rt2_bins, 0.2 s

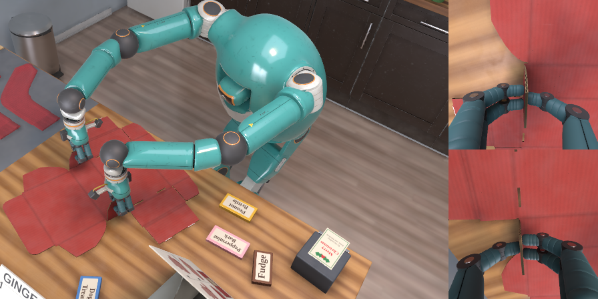R 665 -120 44, 1 0 -100, 0 100 0, 0, tips 0 -11 129, 12 5 130, -12 5 130. L 662 116 43, 0 -1 -100, -1 -100 1, 0, tips 0 11 129, 12 -6 130, -12 -5 130. Base. Camera 1001 817 1128, -50 -48 -72, -77 63 12

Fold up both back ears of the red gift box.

0 128 128 128 128 128 128 254 128 125 129 128 131 129 128 131 129 128 128 128 128 128 128 253 128 131 129 128 125 129 128 125 129 128 128 128
